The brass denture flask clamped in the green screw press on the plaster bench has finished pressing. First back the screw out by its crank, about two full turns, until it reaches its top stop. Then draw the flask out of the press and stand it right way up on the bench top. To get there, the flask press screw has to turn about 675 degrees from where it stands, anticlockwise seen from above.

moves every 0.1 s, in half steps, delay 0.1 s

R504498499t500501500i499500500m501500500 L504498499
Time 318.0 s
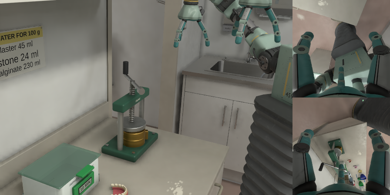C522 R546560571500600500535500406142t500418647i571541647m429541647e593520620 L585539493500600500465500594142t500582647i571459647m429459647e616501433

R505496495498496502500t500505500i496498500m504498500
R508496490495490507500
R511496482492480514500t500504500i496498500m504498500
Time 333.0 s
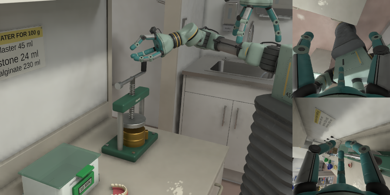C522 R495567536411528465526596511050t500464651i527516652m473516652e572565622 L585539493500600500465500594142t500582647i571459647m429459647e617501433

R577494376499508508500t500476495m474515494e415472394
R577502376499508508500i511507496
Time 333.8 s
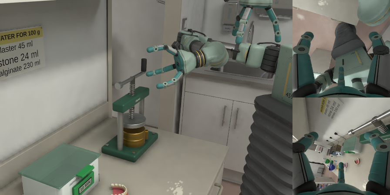C522 R510575503406519473517598509126t500429646i561536646m439535646e549563589 L585539493500600500465500594142t500582647i571459647m429459647e617501433

R476624445499512514500
R478628455499510514500e489596431
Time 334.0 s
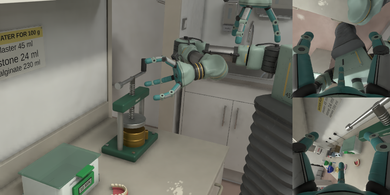C522 R508584499404516476514599508124t500430647i561535646m439535646e546569581 L585539493500600500465500594142t500582647i571459647m429459647e616501433

R487626474501510514500
R497624492500510512500
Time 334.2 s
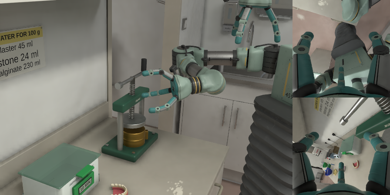C522 R506593495403512479511599508124t500430647i561535646m439535646e544577575 L585539493500600500465500594142t500582647i571459647m429459647e616501434

R508620521500510512500
R518616541500510512500
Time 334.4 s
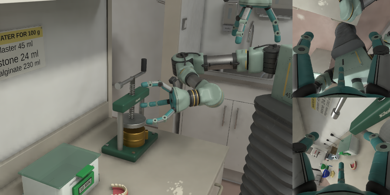C522 R505603495402509482508599507124t500430647i561535646m439535646e545584572 L585539493500600500465500594142t500582647i571459647m429459647e616501433

R528610562500510512500e527582528
R531602572500510510500
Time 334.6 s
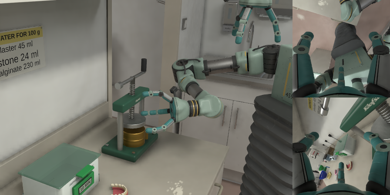C522 R507612498401506485505600507124t500430647i561535646m439535646e546592573 L585539493500600500465500594142t500582647i571459647m429459647e616501433

R534590573499508508500
R531580572501506506500
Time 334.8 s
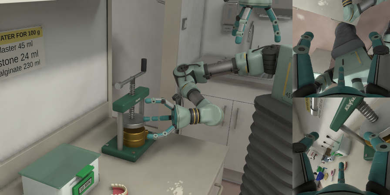C522 R509620504401503487502600507124t500430647i561535646m439535646e548598575 L585539493500600500465500594142t500582647i571459647m429459647e616501433

R529570568501504504500i502502500
R526558562
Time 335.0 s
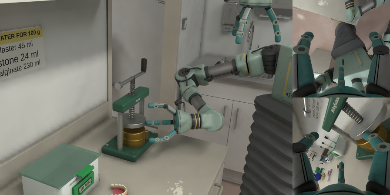C522 R511626509401502489501600507123t500430647i560534647m439535646e551602579 L585539493500600500465500594142t500582647i571459647m429459647e616501433

R525550556500502502500
R521542549500502502500
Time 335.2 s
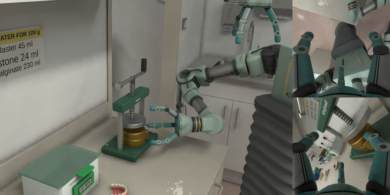C522 R513631514401501489500600507124t500430647i561535647m439535646e553605583 L585539493500600500465500594142t500582647i571459647m429459647e616501433

R517532540
R514522530500502502500
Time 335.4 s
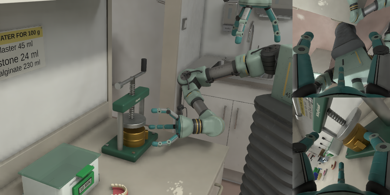C522 R514634518401501490500600507124t500430647i561535647m439535646e555607586 L585539493500600500465500594142t500582647i571459647m429459647e616501433

hold
hold
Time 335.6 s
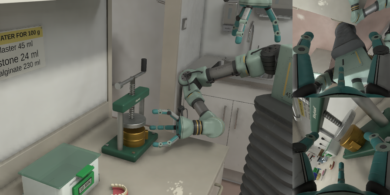C522 R515636521401500490500600507124t500430647i561535647m439535646e556608588 L585539493500600500465500594142t500582647i571459647m429459647e616501433

hold
hold
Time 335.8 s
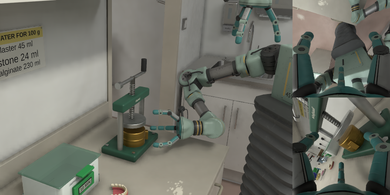C522 R515637521400500490499600507124t500430647i561535647m439535646e557608589 L585539493500600500465500594142t500582647i571459647m429459647e616501433

R485502509e492482499
R469506518e489470504
R452506517e484464501
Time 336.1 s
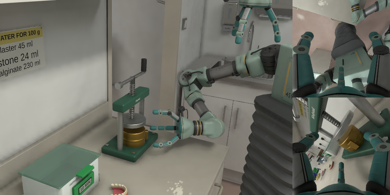C522 R515637521400500490500600507124t500430647i561535647m439535646e557608589 L585539493500600500465500594142t500582647i571459647m429459647e616501433

R447504508e483466495
R445500500e482468489
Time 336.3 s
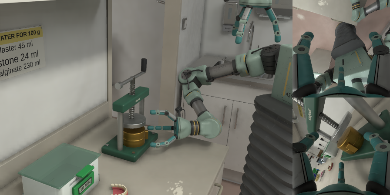C522 R512638523400500490499600507124t500430647i561535647m439535646e556605589 L585539493500600500465500594142t500582647i571459647m429459647e616501433

R446498496e483472485
R450496493e483472483
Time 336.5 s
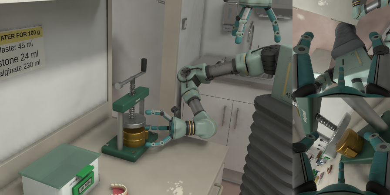C522 R507638524400500490499600507124t500430647i561535647m439535646e554603589 L585539493500600500465500594142t500582647i571459647m429459647e616501433

R452496493
R454496494
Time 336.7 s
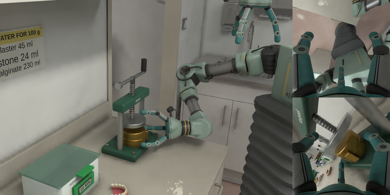C522 R503638523400500490499600507124t500430647i561535647m439535646e553601588 L585539493500600500465500594142t500582647i571459647m429459647e616501433

R456496494
R460496495
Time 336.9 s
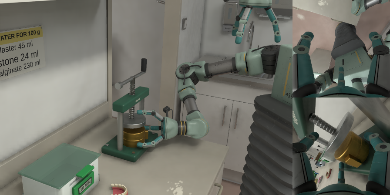C522 R499638523400500490499600507124t500430647i561535647m439535646e552599587 L585539493500600500465500594142t500582647i571459647m429459647e616501433

R464496494
R469496496
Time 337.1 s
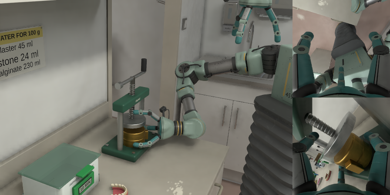C522 R496638522400500490499600507124t500430647i561535647m439535646e551598586 L585539493500600500465500594142t500582647i571459647m429459647e616501433

R475496496t500504500i496498500m504497500
R481496497t500512500i490494500m511494500
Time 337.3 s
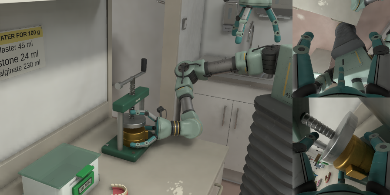C522 R493638522400500490499600507124t500430647i561535647m439535646e551597585 L585539493500600500465500594142t500582647i571459647m429459647e616501433

R487498498i490494500m511494500
R491496498t500508500i490494500m511494500
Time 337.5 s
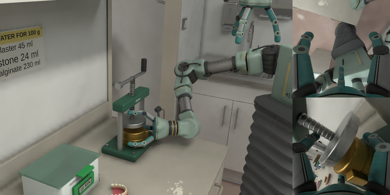C522 R491638522400500490499600507114t500435647i557533647m444533647e550596584 L585539493500600500465500594142t500582647i571459647m429459647e616501433

Rt500504500i491495500m504497500
R500496498t500503500i496497500m500499500
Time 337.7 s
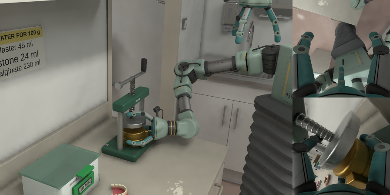C522 R490638522400500490499600507100t500442647i550529647m450529646e550596584 L585539493500600500465500594142t500582647i571459647m429459647e616501433

Rt500505499i501501500m499500500
Rt500498500i495498500m505497500
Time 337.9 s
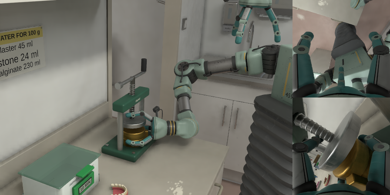C522 R489638522400500490500600507097t500444647i548527647m450529646e550596584 L585539493500600500465500594142t500582647i571459647m429459647e616501433

Rt500508500i481490498m520489499
Rt500521498i465480492m535480493
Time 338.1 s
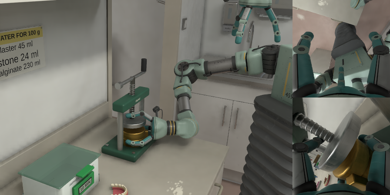C522 R489638522400500490499600507096t500446647i549528647m450528646e550596584 L585539493500600500465500594142t500582647i571459647m429459647e616501433

Rt500531494i456475485m544475485
Rt500519496i461481488m540480488
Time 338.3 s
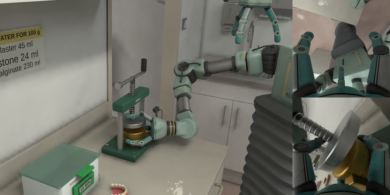C522 R489639522400501490500600507084t500454647i546523646m453525647e550596584 L585539493500600500465500594142t500582647i571459647m429459647e617501433

Rt500488501i504507501m498506501
Rt500485501i507512502m494511502
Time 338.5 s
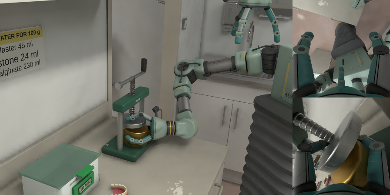C522 R489638522400500490499600507066t500461646i539513645m460514644e550596584 L584539493500600500465500594142t500582647i571459647m429459647e617501433

Rt500484501i507513502m494511502
Rt500496500i504510500m497508500
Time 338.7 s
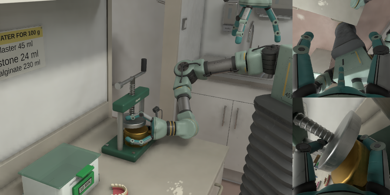C522 R489638522400500490499600507081t500452647i543520646m457522646e550596584 L585539493500600500465500594142t500582647i571459647m429459647e617501433

R504498499t500502500i501508500m500503500
R508498501i498501500m502499500
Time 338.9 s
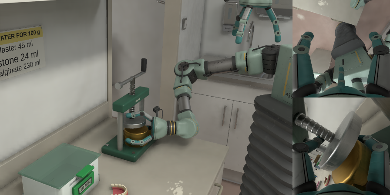C522 R490638522400500490499600507092t500445647i547527647m454527647e550596584 L585539493500600500465500594142t500582647i571459647m429459647e617501433

R516498501t500505500i495495500m505495500
R527498501498500500500t500512500i492492500m510493500
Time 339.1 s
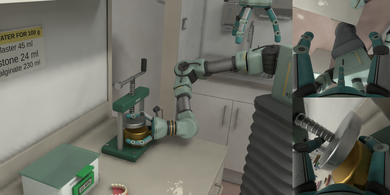C522 R490638522400500490499600507091t500448647i546530647m455528647e550596584 L585539493500600500465500594142t500582647i571459647m429459647e616501433

R535496502t500512500i502499500m499500500
R541494503494500501500t500512500e505510507
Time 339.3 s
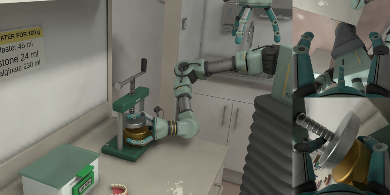C522 R491638522400500490499600507084t500453647i545526647m456525647e551597584 L584539493500600500465500594142t500582647i571459647m429459647e616501433

R541494503494500499500t500501499i496499499m504499499
R535498504492500499500t500508497i481490497m519490497
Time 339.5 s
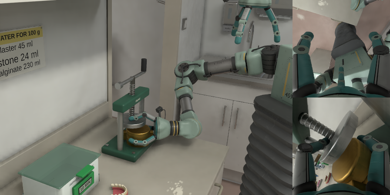C522 R493638522400500490499600506082t500460647i547526647m454526647e551598585 L584539493500600500465500594142t500582647i571459647m429459647e616501433

R529500503t500519493i464481491m536481490
Rt500530488i453476482m547476481
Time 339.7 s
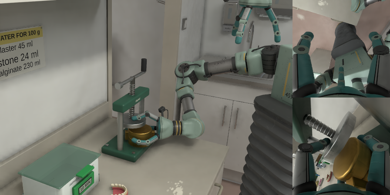C522 R496638522400500490499600504080t500460646i547525646m454525646e552598586 L585539493500600500465500594142t500582647i571459647m429459647e617501433

Rt500529488i456480483m544481482
Rt500527489i462489487m540487485
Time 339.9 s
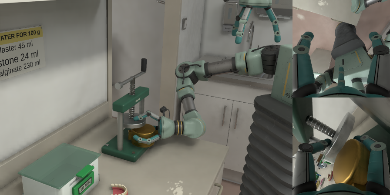C522 R497637523400499490499600503064t500464645i539516645m461516645e552599586 L585539493500600500465500594142t500582647i571459647m429459647e617501433

Rm539491486
Rt500524490i461492487
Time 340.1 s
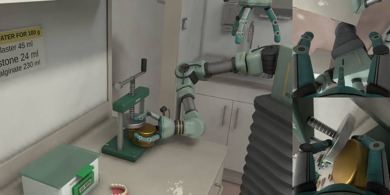C522 R497637523400498490498600502061t500466645i539513644m461513644e552599586 L585539493500600500465500594142t500582647i571459647m429459647e617501433

hold
Ri461493487m540492486
hold
R514502499
R518494499t500523491
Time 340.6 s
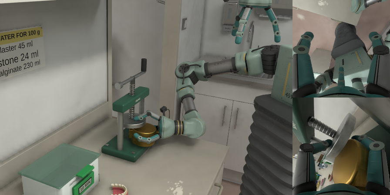C522 R497637523400498490498600502061t500466645i539514644m461513644e552599586 L585539493500600500465500594142t500582647i571459647m429459647e617501433

R526488497i460493487
R537482493t500522491m540492486
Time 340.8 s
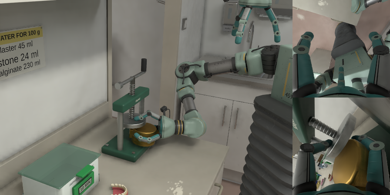C522 R497636523400499490498600502060t500468645i539514644m461513644e552599587 L585539493500600500465500594142t500582647i571459647m429459647e617501433

R551480491501498496500t500519491i460494486m540493486
R567484486t500517492m541493486
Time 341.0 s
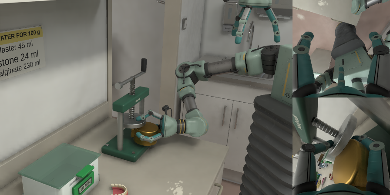C522 R500635522400499490499600502058t500472644i539514644m461514644e552599587 L585539493500600500465500594142t500582647i571459647m429459647e617501433

R576488482501496496500t500514494i459494486m541493486
R584490481t500511495i459494486m541494486
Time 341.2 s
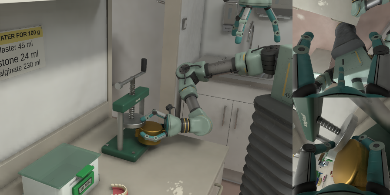C522 R504634522401500490500600503056t500475642i538515644m461514644e553600588 L585539493500600500465500594142t500582647i571459647m429459647e617501433

R586490480499496496500t500509496i459495486e513536494
R584482481500498498500t500504498i464486486m537486486e513536492
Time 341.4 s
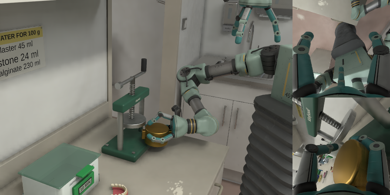C522 R511635520401502489501600503050t500485638i538515644m461515644e554603588 L585539493500600500465500594142t500582647i571459647m429459647e617501433

R578488482500498498500t500502500i465486487m537486487
R566500484500498498500t500501500i465487488m536487487
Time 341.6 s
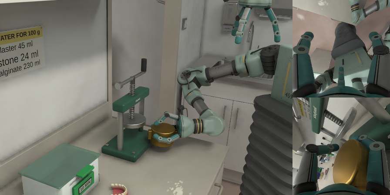C522 R517635519401502488502600503048t500486638i539513644m461513644e556606588 L584539493500600500465500594142t500582647i571459647m429459647e617501433

R550510487500498498500t500499501i466490489m535490488
R535516492t500497502i468492491m533492490
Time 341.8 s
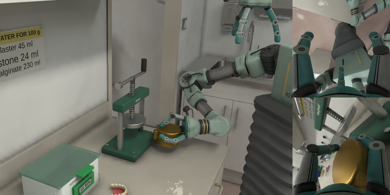C522 R522635518401502487502600503047t500487638i539511644m461511644e557610587 L585539493500600500465500594142t500582647i571459647m429459647e617501433

R523514494t500496502i469493492m531493491
Ri471494492m530493491
